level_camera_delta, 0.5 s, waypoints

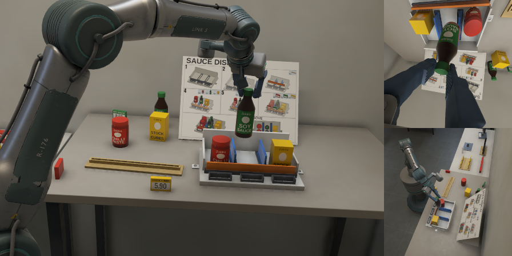R 162 323 1073, 20 77 60, -94 -1 34, 27. Base. Camera 581, 2 38 92, 100 -5 0

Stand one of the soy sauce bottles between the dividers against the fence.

R527553508500493499490 B500500500
